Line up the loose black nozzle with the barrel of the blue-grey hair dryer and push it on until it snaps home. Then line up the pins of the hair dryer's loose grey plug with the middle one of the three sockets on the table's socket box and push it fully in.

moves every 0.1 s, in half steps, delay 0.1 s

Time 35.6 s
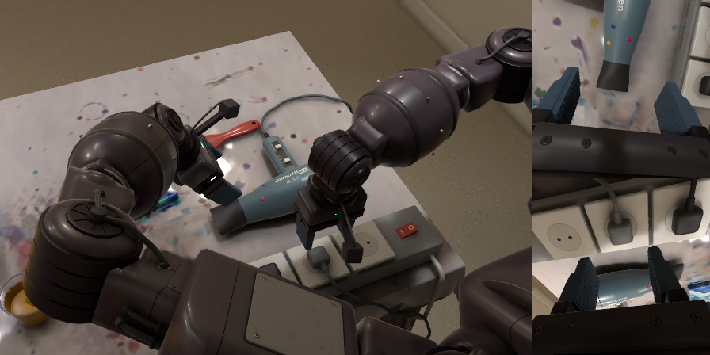C549 R525697393496600504408498460056e599649440 L484702420551583523541500409084e458626331

R500476500
R499490502
R500498500
hold
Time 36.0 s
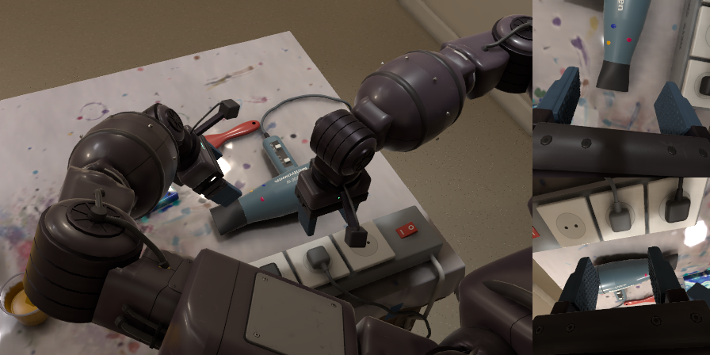C549 R525690393497600504408499460056e599645440 L484702420551583523541500409084e458626331

hold
hold
hold
hold
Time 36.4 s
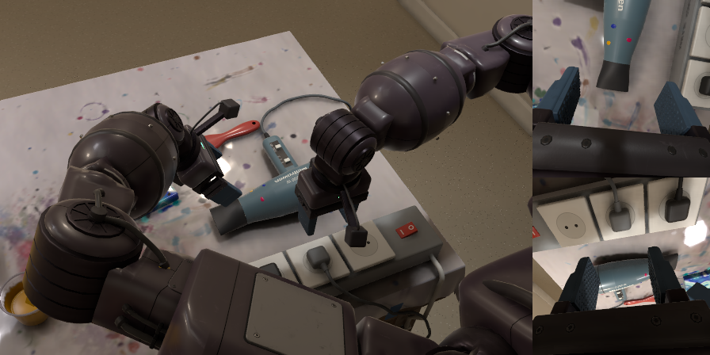C549 R525690393497600504408499460056e599645440 L484702420551583523541500409084e458626331

hold
hold
hold
hold
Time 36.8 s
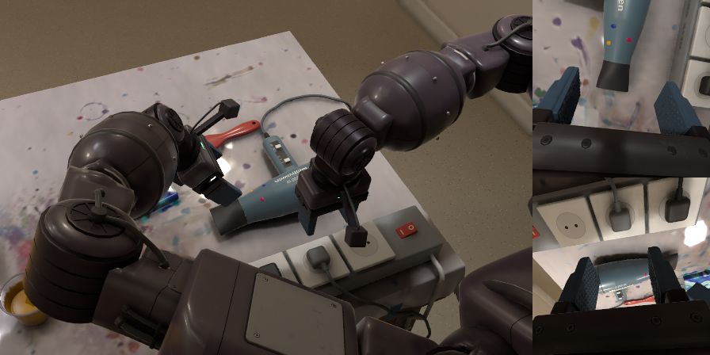C549 R525690393497600504408499460056e599645440 L484702420551583523541500409084e458626331

done
